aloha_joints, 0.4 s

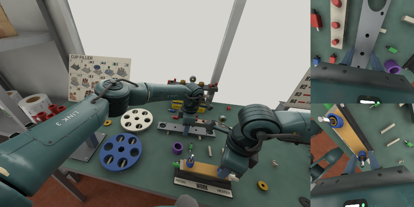R joints 101 46 -106 128 -90 78 13, 343 -150 86, 1 1 -100, 93 -37 0, 35. L joints 87 -3 -104 52 -84 78 -33, 543 -37 24, 0 0 -100, -100 -4 0, 47. Torso joints 400. Base. Camera 114 19 482, 78 17 -60, 22 -98 0
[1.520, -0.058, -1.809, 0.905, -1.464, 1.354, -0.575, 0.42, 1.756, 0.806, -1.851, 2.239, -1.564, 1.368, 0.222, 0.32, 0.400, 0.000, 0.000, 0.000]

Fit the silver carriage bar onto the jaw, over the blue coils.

[1.522, -0.060, -1.808, 0.904, -1.463, 1.356, -0.575, 0.33, 1.860, 0.845, -1.754, 2.240, -1.404, 1.470, 0.199, 0.32, 0.400, 0.000, 0.000, 0.000]
